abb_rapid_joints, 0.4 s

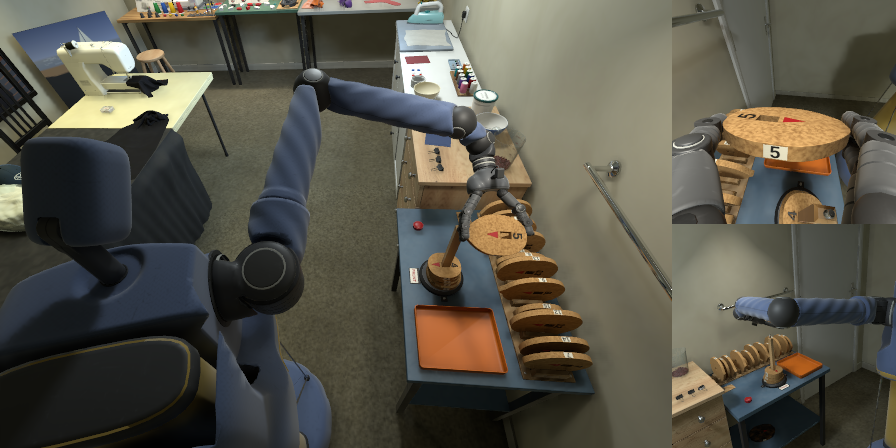R joints 104 16 92 106 32 63 37, 155 -839 369, -88 14 -46, 18 98 -5, 149, tips 0 -86 178, 15 87 178, -15 84 179. Torso joints 618. Base. Camera -281 -339 1060, 63 -9 -77, -20 -98 -5
MoveAbsJ [103.8,15.5,92.3,105.7,31.5,62.7,36.8], vmax, fine, tool0;
g_MoveTo 148.9;
Set_thumb [0.0,-85.8,177.8];
Set_index [15.2,86.7,178.3];
Set_middle [-15.2,84.4,179.0];
Set_torso [618.2];
Set_base [0.0,0.0,0.0];

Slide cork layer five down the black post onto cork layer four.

MoveAbsJ [90.6,6.6,97.2,102.6,22.4,77.8,30.3], vmax, fine, tool0;
g_MoveTo 134.0;
Set_thumb [0.0,-70.2,181.9];
Set_index [15.2,72.5,182.3];
Set_middle [-15.2,74.9,181.7];
